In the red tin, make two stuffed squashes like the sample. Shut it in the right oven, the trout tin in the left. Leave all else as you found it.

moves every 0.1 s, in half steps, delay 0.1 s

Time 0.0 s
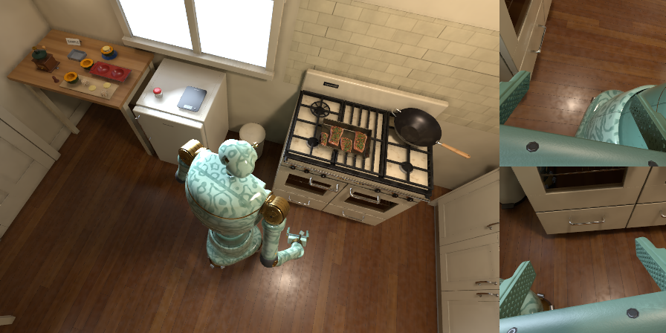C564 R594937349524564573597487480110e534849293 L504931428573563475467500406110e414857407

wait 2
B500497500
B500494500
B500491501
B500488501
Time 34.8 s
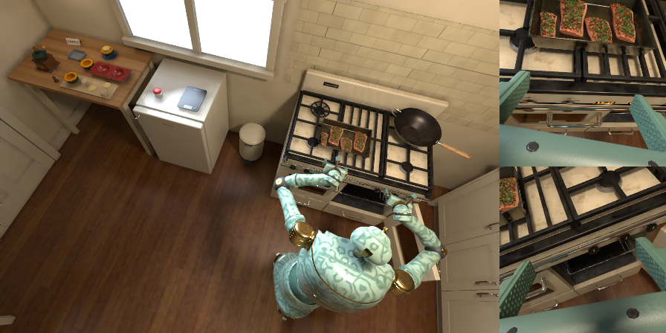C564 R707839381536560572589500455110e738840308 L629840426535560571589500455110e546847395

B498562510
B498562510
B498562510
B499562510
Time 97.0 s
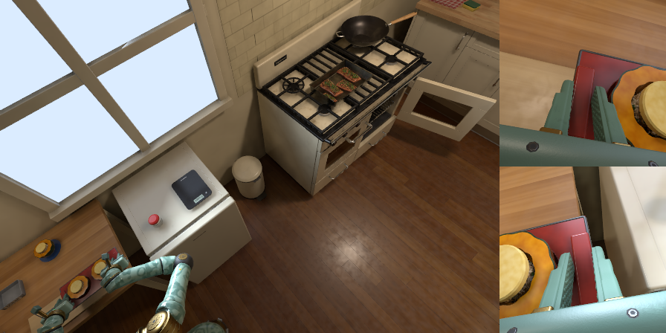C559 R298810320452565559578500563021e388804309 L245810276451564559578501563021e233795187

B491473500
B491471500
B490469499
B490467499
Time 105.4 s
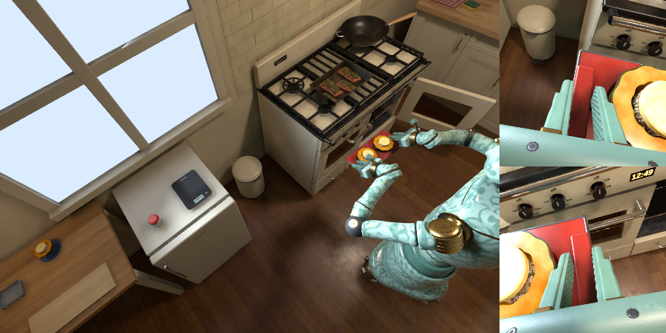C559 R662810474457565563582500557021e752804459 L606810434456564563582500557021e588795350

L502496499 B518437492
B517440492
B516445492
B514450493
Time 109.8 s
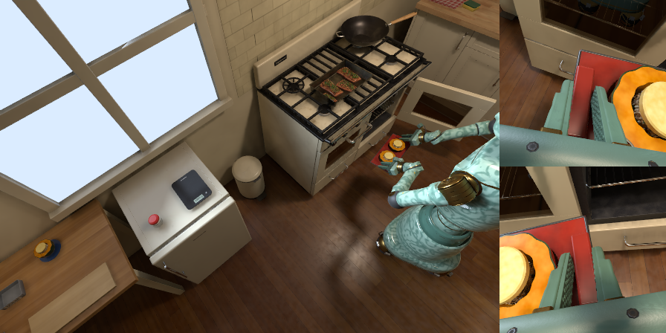C559 R711895521443564552568501573021e806827482 L665895471443563553568500573021e652844386

R501534502e502542508 L501536497498500501500e507552492
R501536502e503544505 L501536497e507552492
R501534502e503544505 L499534498e507552492
R503536501e503544505 L501538497e507552492
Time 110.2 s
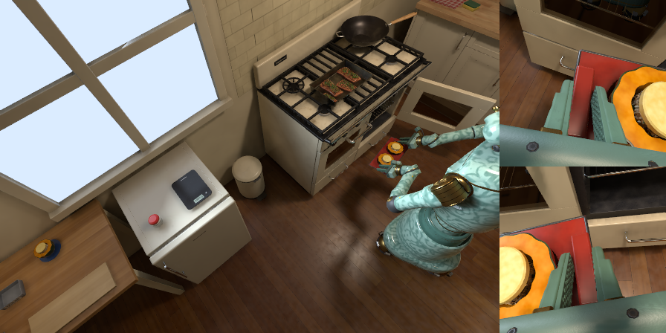C559 R711904521443564552568501573021e807836483 L665904471443563553568500573021e654855385

R501536502e503544505 L500538496e507552492
R501536502e503544505 L500536496e508552491
R501532502e504544507 L499534498e512552488
R501528502e506542506 L499530498e513552486
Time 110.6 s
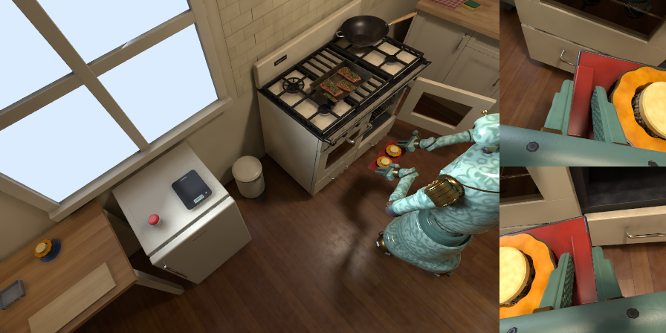C559 R711913521443564552568501573021e807846485 L665913471443563553568500573021e656867383

R499518503e509536508 L499518498501500502500e513550486
Re505522504 Le515532486
R502494503
R503492501503500501500
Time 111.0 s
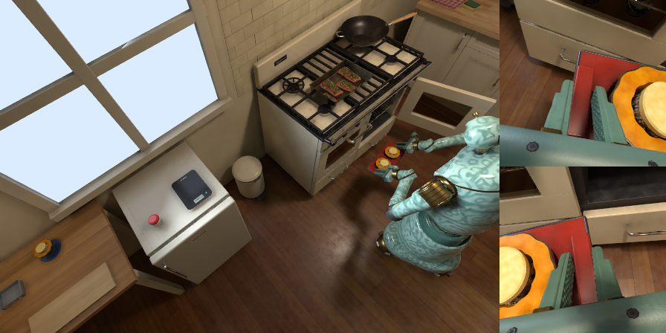C559 R711915522443564552568501573021e808850487 L665915471443563553568500573021e658874381

hold
hold
hold
B501499500
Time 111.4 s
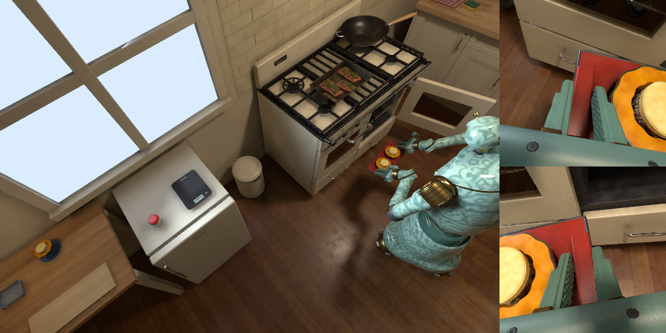C559 R711915522443564552568500574021e808850486 L665915471443563553568500573021e658873381

B503497499
B506494497
B510491496
B513488495
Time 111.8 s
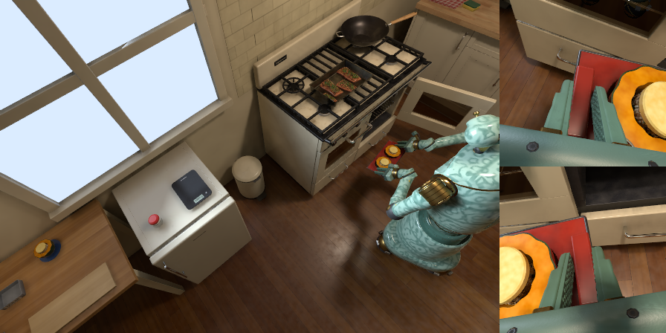C559 R713915525443563553568500573021e810850489 L666915475443563554569500573021e659873385

B515486493
B517483492
B520481492
B522479491
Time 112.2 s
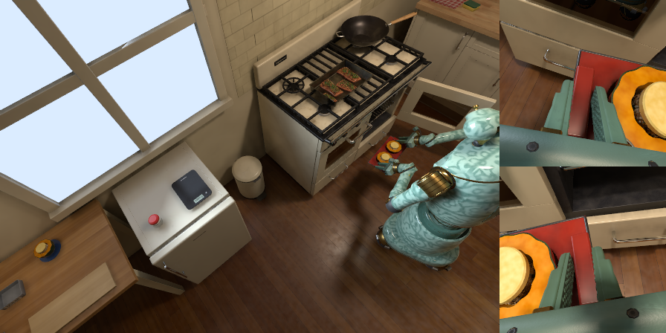C559 R718915536445563554570500572021e814850498 L671915487445563555570500571021e661873397

B523477490
B524476490
B526475489
B527474488
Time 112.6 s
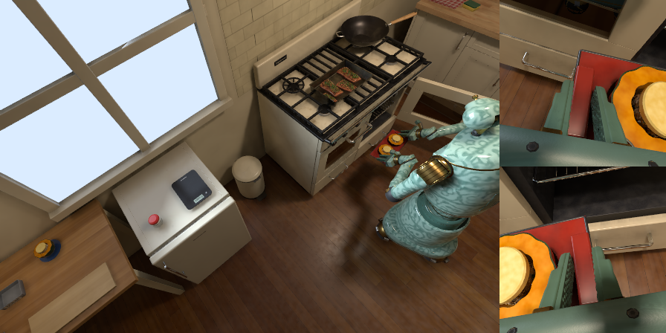C559 R726915551446564556572500569021e821850510 L677915504446563556572500569021e665873414

B527474488
B527474489
B527474489
B526475489
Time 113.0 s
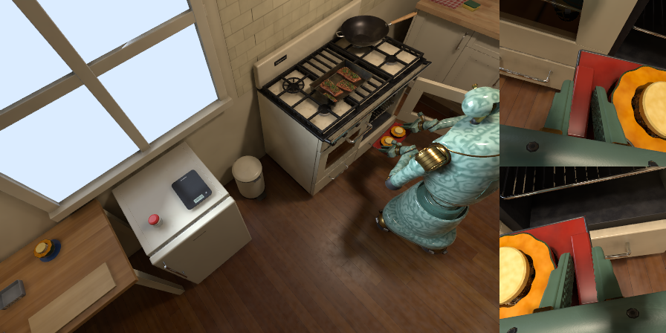C559 R736915568448564557575500567021e829850523 L685915522448563558575500566021e670873433

B525476489
B524477490
B522479491
B520481492
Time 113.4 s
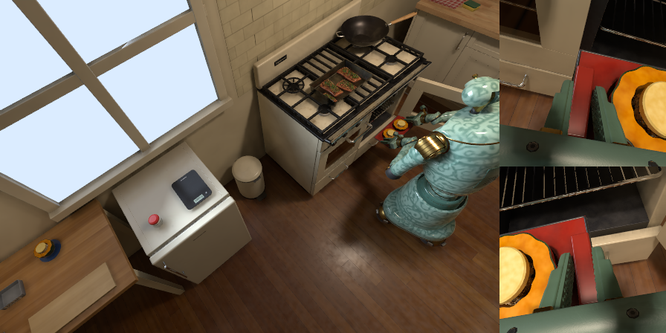C559 R745915582450564559577501564021e837850535 L693915538450563560577500564021e675873449

B518482492
B516484493
B513487494
B510490496
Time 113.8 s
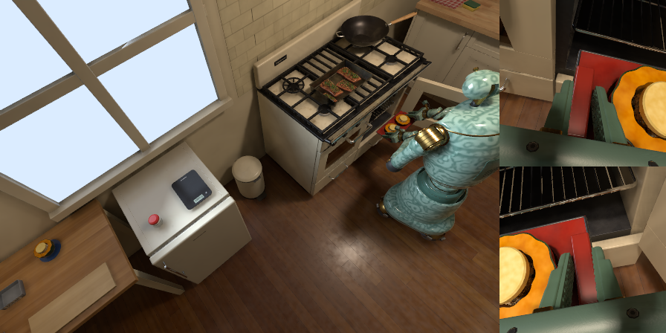C559 R751915592451564560578501563021e842850542 L698915549452563561578500562021e678873460

B508493497
B505496498
hold
hold
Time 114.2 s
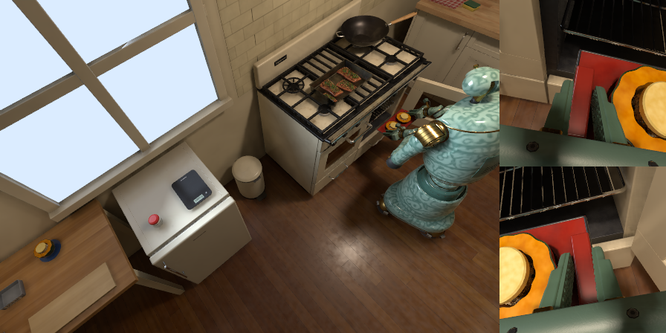C559 R753915595452564560578501562021e844850545 L700915552452563561579500562021e679873463

hold
hold
R479500528 L479500528
R457502557 L458504559501500502500
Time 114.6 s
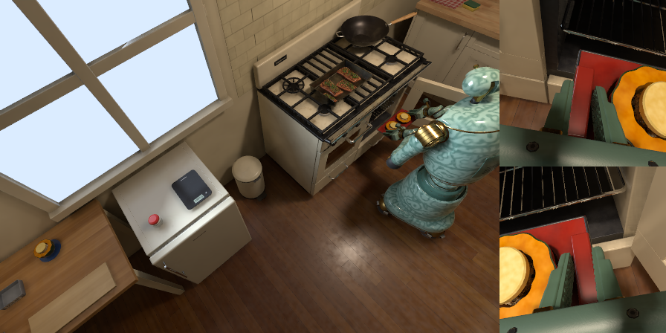C559 R752916597452563560578500562021e842851546 L698915554452563561579500562021e679873465

R446504571 L447506572
R450504569501500502500 L450504569
R451502568 L451502570501500502500
R450502569 L451504570
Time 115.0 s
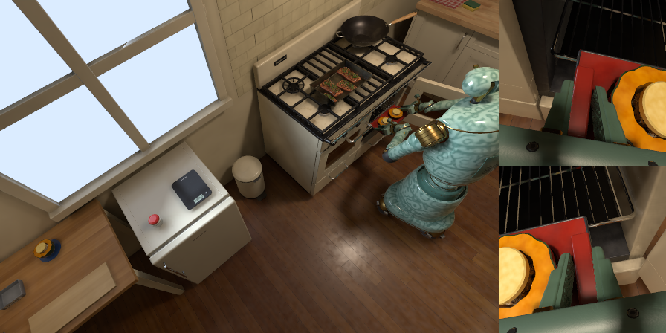C559 R740918613451563560578500563021e827852554 L687918570452562562579500562021e674869477

R449502567501502502500 L450504569
R450500569 L450502569503500501500
R452504565 L452504565
R457508557501502502500 L457508557
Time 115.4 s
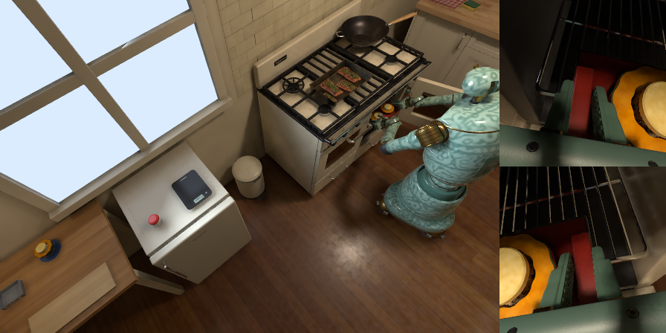C559 R729920628451563560578501563021e810850560 L676920585452561563579500561021e672864488

R471512538503502501500 L471512538
R486514520 L486516520
R495516507 L495516507
R498514504 L497514502
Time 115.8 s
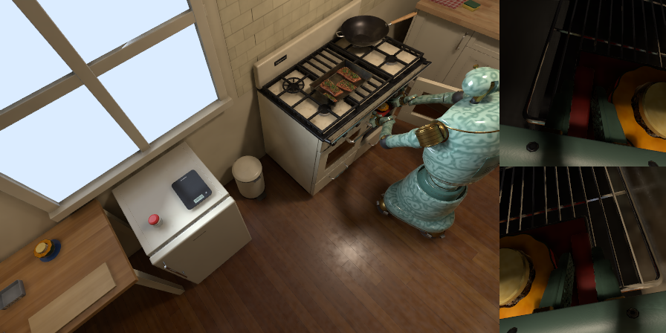C559 R725924634451562561578501563021e798849560 L672924591452561563579499561021e674861494

R499508498
hold
hold
hold
R500498500 L500500500
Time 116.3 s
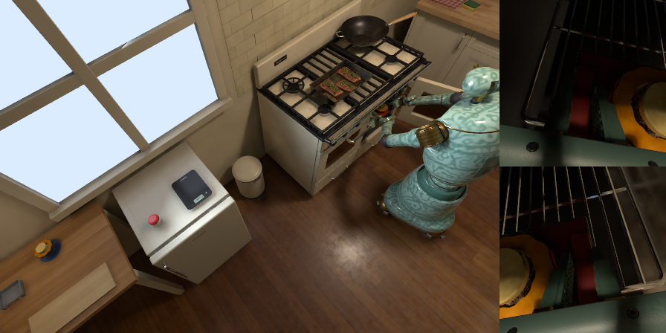C559 R725925634451562561578501562021e796850559 L672925591452561563579499561021e675861495

R500502500500500500510 L500502500500498500510
R500502500500500500508 L500502500500498500508
hold
hold
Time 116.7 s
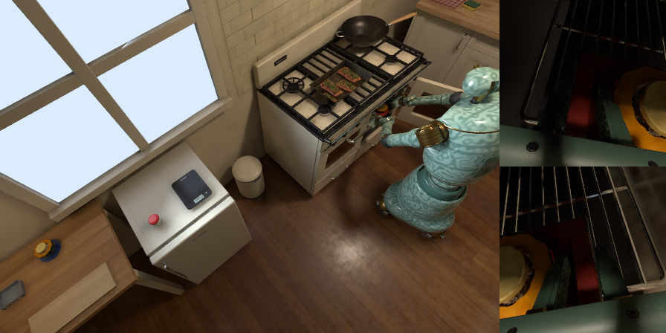C559 R725926634451562561578501562029e795850559 L672926591451561562579499562029e676861495

R502496496 L502498496
R517494481 L513492479
R533490465 L527488459
R548490447 L543492443
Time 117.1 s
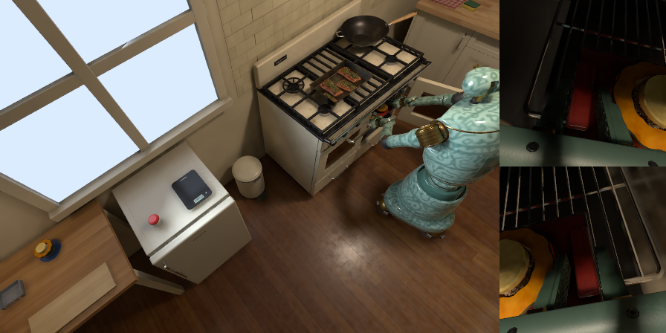C559 R729925630451562561578501562029e804852559 L675924587451561562579499562029e674863491

R552496435 L551498433e501524451
R551502436 L551502436
R541506446 L543506447
R520514467 L525512472
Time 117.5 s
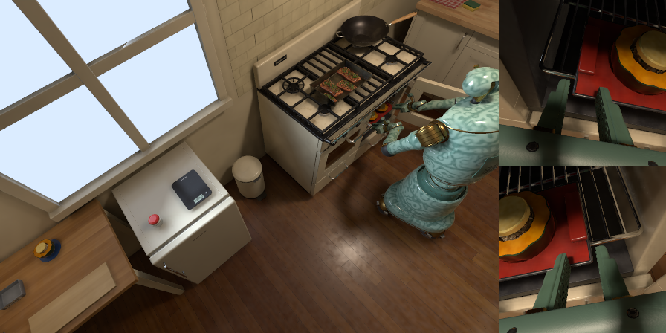C559 R739925617451562561578500562029e821855552 L685925574452561562579499562029e676868481

R500518493 L505516497
R484512516 L488512519
R476502530 L477504532
R471498538 L471500538
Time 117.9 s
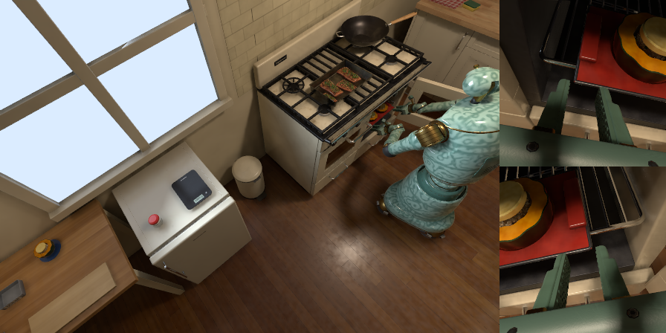C559 R737927619451562561578501562029e816856553 L684927577451561562578499562029e677867484

R466498541 L468498540
R464500542 L464498542
R467500542 L465498543
R467500542 L467498542
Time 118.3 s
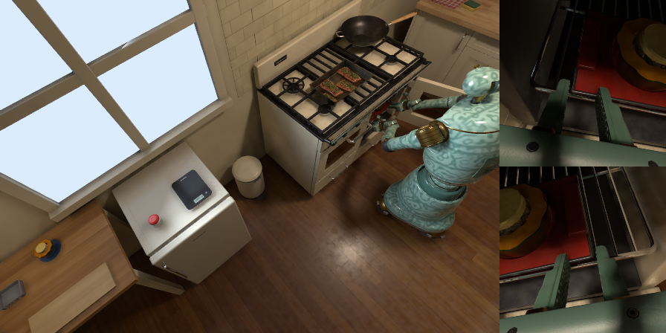C559 R729927628451562561578501562029e803853557 L676927586451561562578499562029e676863491

R469498539 L469500539
R482498524 L479500524
R496496505 L498498504
R520490475 L520490475
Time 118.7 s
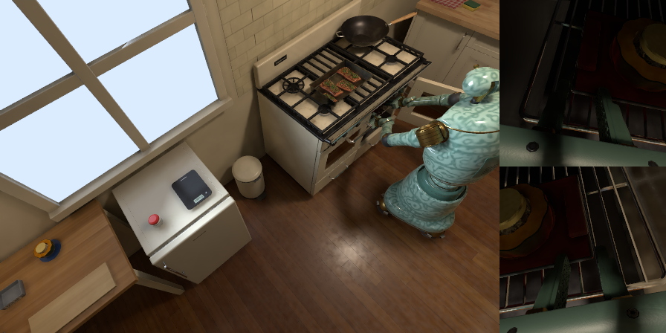C559 R725927633451562561578501562029e794850559 L672927591451561562578499562029e676861496

R540482449500500500504 L539480452501500502504
R549470432 L546472436
R545464425503500501511e608514474 L546466432500500500506
R535458422e593510469 L541460427e487524438
